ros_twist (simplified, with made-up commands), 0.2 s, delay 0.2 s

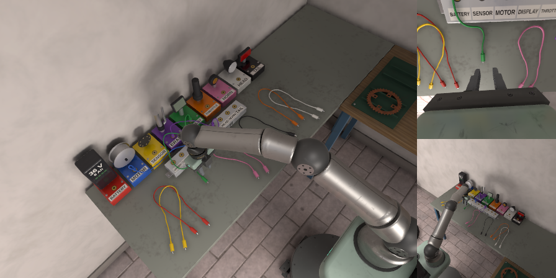R 659 208 101, -12 -1 -99, 5 -100 0, 28. Camera 277 479 1117, 39 -32 -86, -72 -69 -7

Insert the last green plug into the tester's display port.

twist: {linear: {x: 0.014, y: 0.003, z: -0.068}, angular: {x: 0.00, y: 0.19, z: -0.10}}
gripper: {position: 0.028}
